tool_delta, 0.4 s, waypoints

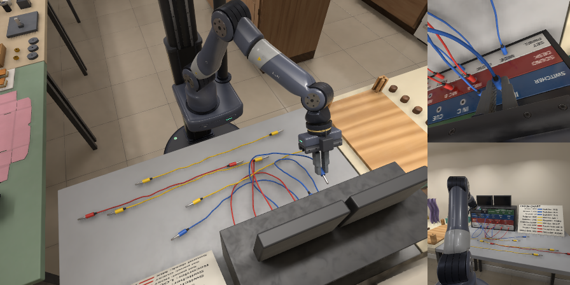R 281 715 391, 14 82 -56, 97 0 24, 12. Base. Camera 886, -5 82 58, 100 6 0

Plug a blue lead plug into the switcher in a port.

R503520519493500491488 B500500500
